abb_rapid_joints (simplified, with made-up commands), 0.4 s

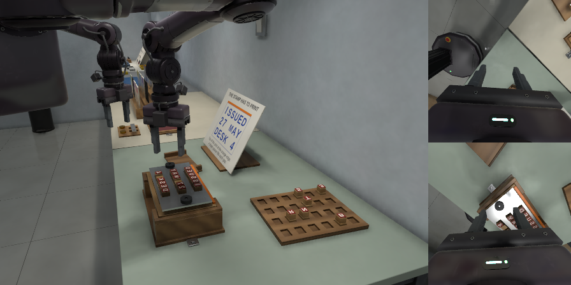R joints 92 16 -107 106 -74 -3 150, 384 -18 890, 0 0 -100, 49 -87 0, 60. L joints 96 68 -112 111 -73 -4 52, 413 319 891, 0 0 -100, 98 18 0, 60. Torso joints 753. Base. Camera -52 -665 1203, 63 69 -36, 73 -68 -1
T_ROB_R: MoveAbsJ [91.8,16.4,-107.1,106.1,-73.6,-3.0,149.8], v10, fine, tool0;
T_ROB_R: g_MoveTo 59.8;
T_ROB_L: MoveAbsJ [95.8,67.8,-112.3,111.1,-73.2,-4.0,52.5], v10, fine, tool0;
T_ROB_L: g_MoveTo 60.1;
Set_torso [752.6];
Set_base [0.0,0.0,0.0];

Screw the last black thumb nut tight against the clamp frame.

T_ROB_R: MoveAbsJ [103.5,15.1,-111.7,110.1,-68.7,5.9,130.6], v150, fine, tool0;
T_ROB_L: MoveAbsJ [95.9,67.9,-112.2,111.2,-73.4,-3.9,52.5], v10, fine, tool0;
